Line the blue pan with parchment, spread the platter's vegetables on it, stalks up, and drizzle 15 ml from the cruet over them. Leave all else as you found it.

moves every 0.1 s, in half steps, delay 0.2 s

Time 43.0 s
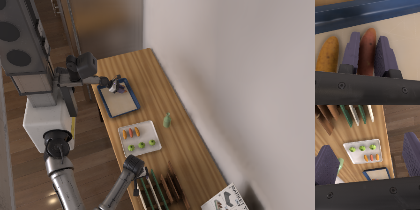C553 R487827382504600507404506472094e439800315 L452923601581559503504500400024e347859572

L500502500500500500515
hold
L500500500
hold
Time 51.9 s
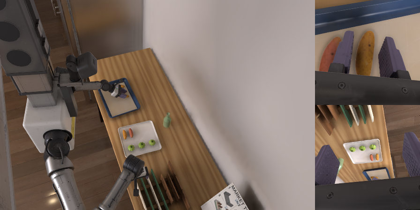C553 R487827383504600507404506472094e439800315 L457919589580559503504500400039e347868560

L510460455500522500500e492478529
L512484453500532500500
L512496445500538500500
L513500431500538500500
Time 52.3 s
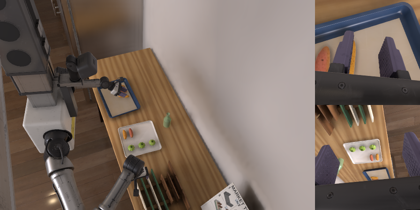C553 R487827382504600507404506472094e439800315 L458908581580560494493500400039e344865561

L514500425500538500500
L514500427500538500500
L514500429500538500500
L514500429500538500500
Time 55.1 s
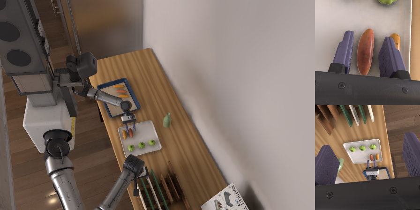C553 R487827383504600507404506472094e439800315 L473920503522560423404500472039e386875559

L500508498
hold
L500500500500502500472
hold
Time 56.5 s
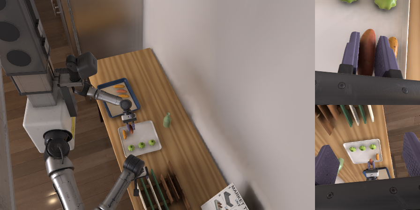C553 R487827383504600507404506472094e439800315 L473912505525560424405500469024e385873562

L494496562498462500500
L492500570500460500500
L492500576500460500500
L490500575500462500500
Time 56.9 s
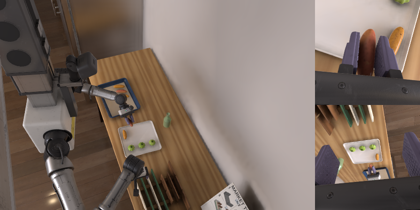C553 R487827382504600507404506472094e439800315 L472909518543560432415500447024e374870566

L490502575500462500500
L490502575500462500500
L490500575500460500500
L490500575502460500500
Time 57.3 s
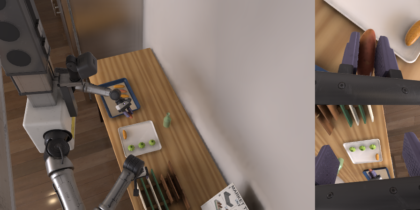C553 R487827383504600507404506472094e439800315 L469909536562560449437500422024e361867568

L490500575502462498500
L490500575500462498500
L488500575500460500500
L488502575500460500500
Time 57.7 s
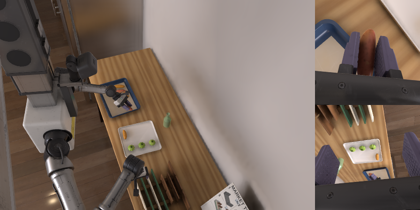C553 R487827383504600507404506472094e439800315 L467909553574560470462500408024e352867564

L488502573500462500500
L488502569500462500500e493534432
L490506557500464500500e506544412
L492516541500470500500e515540417
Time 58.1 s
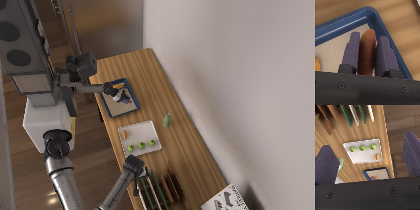C553 R487827383504600507404506472094e439800315 L464909567580560489486500401024e349869558

L496534532502482500500e516522456
L496550526e513506494
L496556516
L497550506
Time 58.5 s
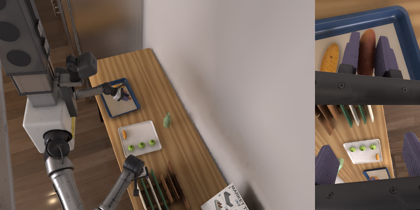C553 R487827383504600507404506472094e439800315 L463916576580559504504500400024e351876544

L500530498
hold
hold
L500500500
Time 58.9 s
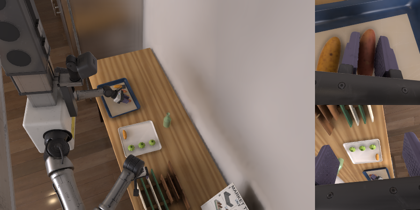C553 R487827383504600507404506472094e439800315 L463923577580560504504501400024e352877545

L500500500500500500514
hold
hold
hold
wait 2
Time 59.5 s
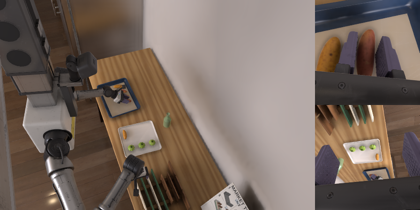C553 R487827383504600507404506472094e439800315 L462923577580560504504501400034e352877544

L500496500
L500472500
L501446496
L500436482500506500500
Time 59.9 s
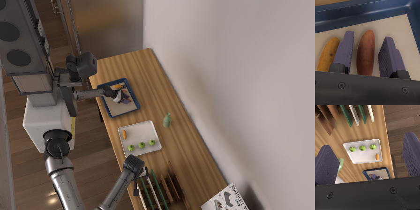C553 R487827383504600507404506472094e439800315 L462922577580560504504501400038e352877544

L503440466500512500500
L501460460500522500500e485482534
L502482458498532500500e486472559
L500494454500538500500
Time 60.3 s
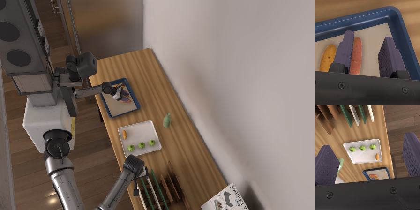C553 R487827383504600507404506472094e439800315 L463909572580560499498501400038e349876544

L500500443500540500500
L501502436498540500500
L501500436498538500500
L501498437500538500500
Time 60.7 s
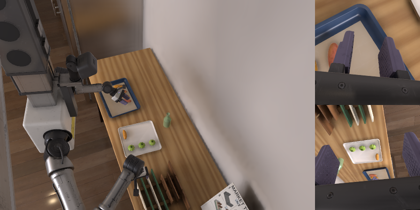C553 R487827383504600507404506472094e439800315 L463908561577560477471500404038e348871555

L499500437500538500500
L498500439500538500500
L498500439500540500500
L498500439500540500500
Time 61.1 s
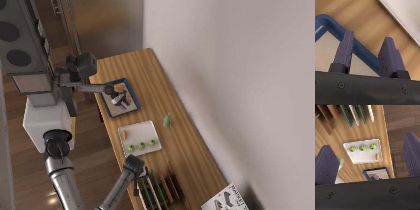C553 R487827383504600507404506472094e439800315 L463908547567560456445500416038e350868561

L496500439498538502500
L496500439498538502500
L498500439500538500500
L498498441500538500500
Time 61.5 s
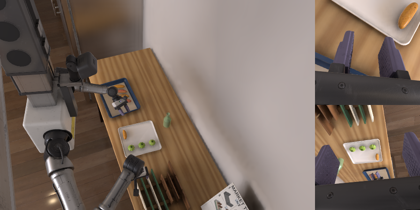C553 R487827383504600507404506472094e439800315 L462908534552560439424500436038e357867566

L496498443500538500500
L495500451500538500500
L496504455500536500500
L498510441500524500500
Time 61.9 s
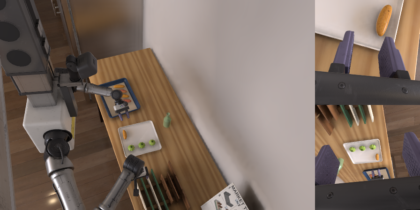C553 R487827383504600507404506472094e439800315 L461908521532560427408500460038e365869567

L500516425500512500500
L500518425500506502500
L502516444
L502510472500500500500
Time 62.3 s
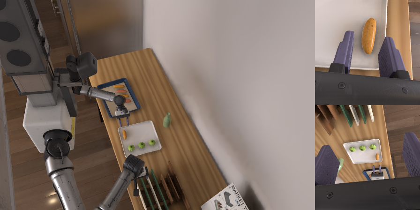C553 R487827383504600507404506472094e439800315 L461911507520560423403500475038e372872564

L499504492
hold
hold
L503524492
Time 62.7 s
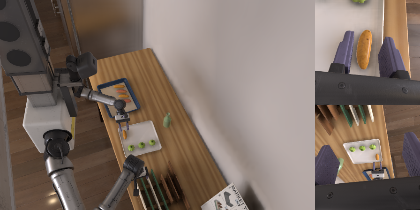C553 R487827383504600507404506472094e439800315 L461912502520560422403500475038e374874560

L504546482500500500489
L505550478
L504542482500502498500
L503526490
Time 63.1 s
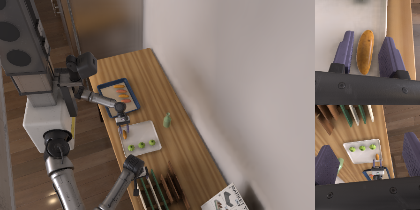C553 R487827382504600507404506472094e439800315 L462920499520560422403500475038e375876556

L500508498500500500500
hold
L500500502500500500473
hold
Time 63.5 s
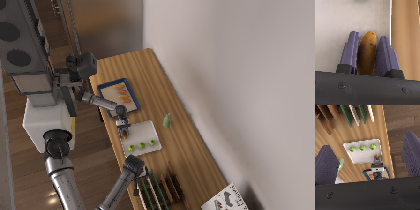C553 R487827383504600507404506472094e439800315 L462923498519560422403500476027e376877554

hold
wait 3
L500474500
L501448504
L501438520500494500500
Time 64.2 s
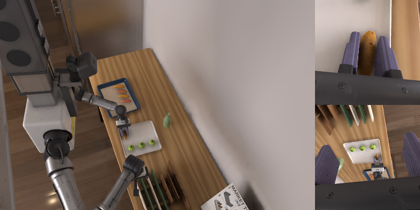C553 R487827383504600507404506472094e439800315 L462923498519560422403500476024e376877554

L503444535500488500500
L503464539500478500500
L507484539500468500500
L506496545498464500500
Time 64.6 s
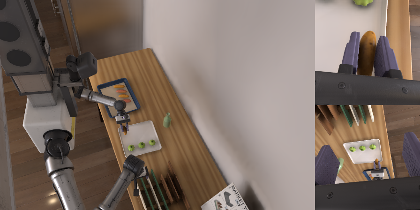C553 R487827383504600507404506472094e439800315 L463911502523560423404500472024e374874559

L507500555500464500500
L508500560500464500500
L508500560500464500500
L506502559500464500500
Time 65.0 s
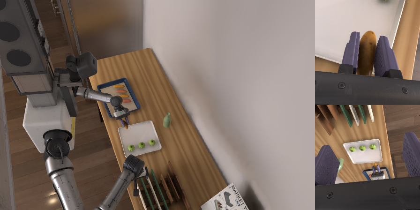C553 R487827382504600507404506472094e439800315 L464909512541560431414500449024e365873560

L506502561500462500500
L506500561500462500500
L506500561500464500500
L506500561500464500500
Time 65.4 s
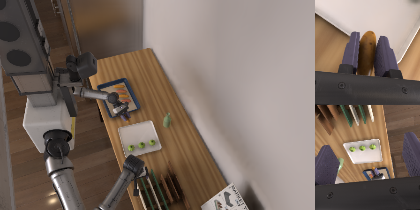C553 R487827383504600507404506472094e439800315 L465909525558560445431500427024e358872558

L506500561500464500500
L504500561502464500500
L503500563502462500500
L503500563500462500500
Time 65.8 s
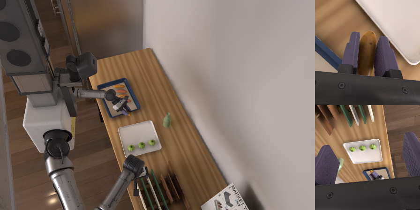C553 R487827383504600507404506472094e439800315 L467909539571560462453499412024e353873553

L504502561500464500500
L505502555500464500500
L503504549502464500500e516526429
L502510541502468500500e523528420
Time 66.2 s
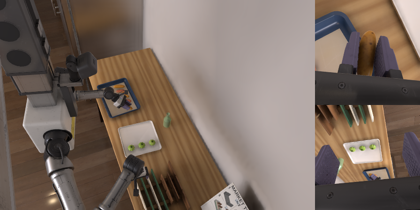C553 R487827383504600507404506472094e439800315 L467910552578560483479499402024e351876545

L501518534500476500500e528526425
L502534529500486500500e527518449
L501548520e518508484
L500554512
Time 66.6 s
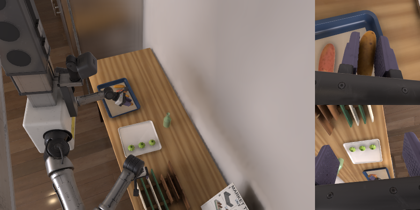C553 R487827382504600507404506472094e439800315 L468912562580560501502500400024e355882530

L499548504
L500528500
hold
hold
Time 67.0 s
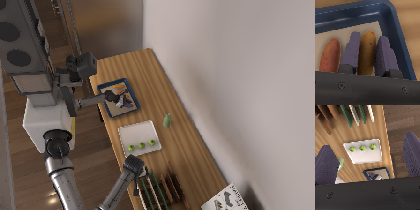C553 R487827383504600507404506472094e439800315 L468922565580560503504500400024e358883529

hold
hold
hold
L500500500500500500514
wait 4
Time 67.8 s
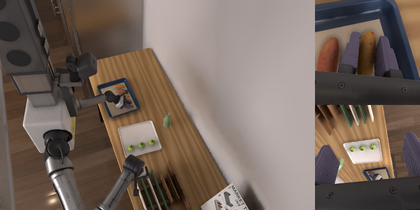C553 R487827383504600507404506472094e439800315 L468923565580560503504500400024e358883529

hold
L500486500
L500460500
L502440488500502500500
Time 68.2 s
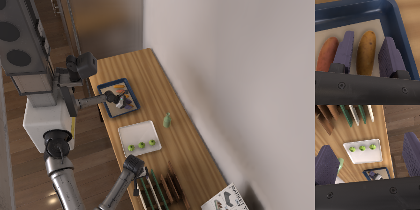C553 R487827383504600507404506472094e439800315 L468923565580560503504500400038e358883529

L504432470500506500500
L506446456500516500526
L505472450500528502500e487490535
L506490444500536502500e488488547
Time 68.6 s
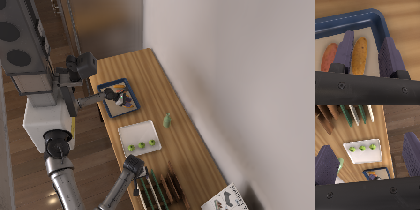C553 R487827383504600507404506472094e439800315 L468912562580560502502500400038e357883526

L505498432500538500500e495490540
L507500422500538500500e500494532
L507500420500538500500e506494529
L506500424500538500500
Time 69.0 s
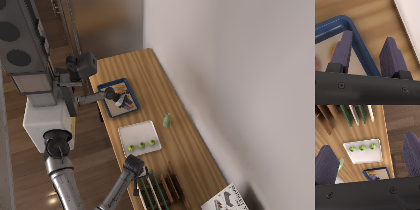C553 R487827383504600507404506472094e439800315 L469908547577561480475500403051e355881535

L506500424500538502500
L504500424500538502500
L504500424500538500500
L504500424500538500500
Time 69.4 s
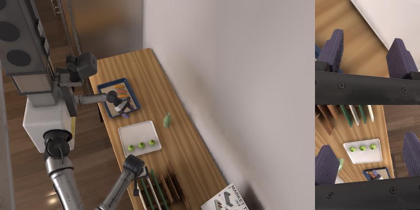C553 R487827383504600507404506472094e439800315 L471908533570561462452500412064e357880539

L504500424500536500500
L504500424500536502500
L504500424500538502500
L504498426500538500500
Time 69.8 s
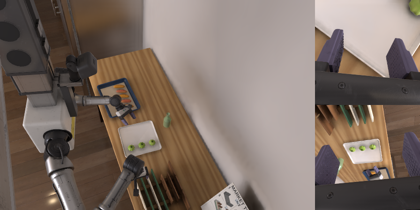C553 R487827383504600507404506472094e439800315 L472908516557561445430500429064e364880542

L504498426500538500500
L501500432500538502500
L502502444500538502500
L502506444500530500500
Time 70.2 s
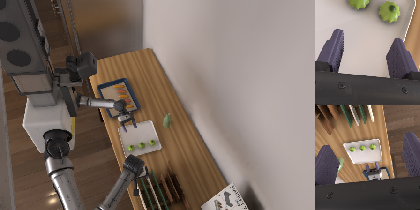C553 R487827383504600507404506472094e439800315 L472908499538562432413500451064e374881543

L506512428500516500500
L505518420500506500500
L506518430500502500500
L504516458
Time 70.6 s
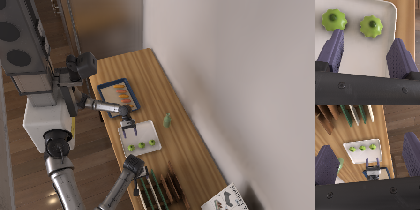C553 R487827383504600507404506472094e439800315 L473910486523562425404500471064e383882540

L502506484
hold
hold
L503524492
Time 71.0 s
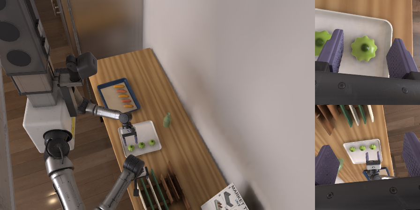C553 R487827383504600507404506472094e439800315 L474913475522562425404500472064e385884533

L504546484500500500486
L505550480
L504542484
L503524492
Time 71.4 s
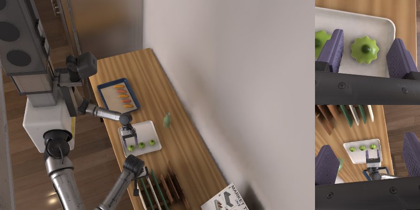C553 R487827383504600507404506472094e439800315 L475917474522562425404500472064e386884531

hold
L500500500
L500500500500500500460
L500500500500500500460
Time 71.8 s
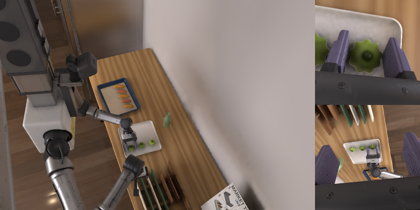C553 R487827383504600507404506472094e439800315 L475923472522562425404500472050e387885529

L500500500500500500490
L500500500500500500490
L500500500500500500490
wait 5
L500472500
L497444506500498500500
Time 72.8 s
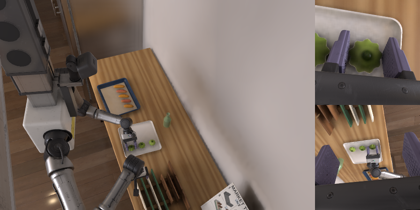C553 R487827383504600507404506472094e439800315 L475923472522562425404500472049e387885529

L490436531500494500500
L478444558500490500500
L467466582500486500500
L461488594500484500500
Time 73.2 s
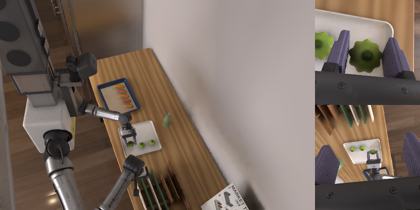C553 R487827382504600507404506472094e439800315 L474912476525562426405500468049e385884532

L458500599498482500500
L460502601500482500500
L460500601500482500500
L460500599500482500500
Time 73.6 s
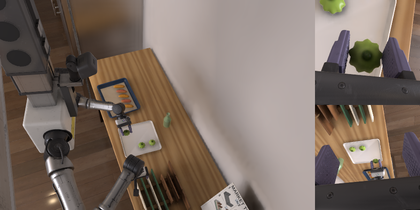C553 R487827383504600507404506472094e439800315 L464909499535562430410500455049e367880545

L458502599500482500500
L460502599500482500500
L460500601500482500500
L460500601500482500500
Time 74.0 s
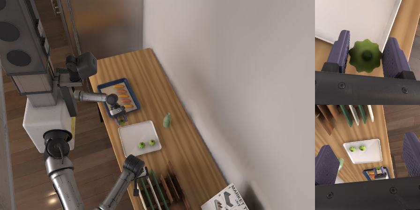C553 R487827383504600507404506472094e439800315 L456909518543562435416500445049e357875551

L460502601500482500500
L460502598500482500500
L466508588502482500500
L472518573500484500500
